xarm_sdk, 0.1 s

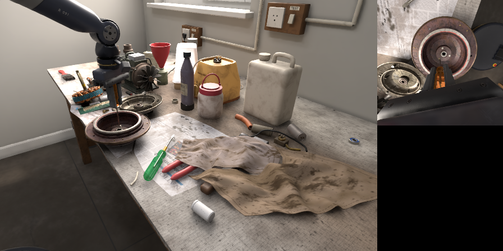R 585 48 127, 0 0 -100, -87 -49 0, 19. Base. Camera 356 -702 461, 50 71 -49, 82 -57 0
arm.set_servo_cartesian([584.9, 47.7, 127.2, 179.9, 0.0, -60.7])
arm.set_gripper_position(147)
base.move(0.0, 0.0, 0.0)

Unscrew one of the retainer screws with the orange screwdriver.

arm.set_servo_cartesian([584.9, 48.0, 127.4, 179.9, 0.0, -89.9])
arm.set_gripper_position(2)
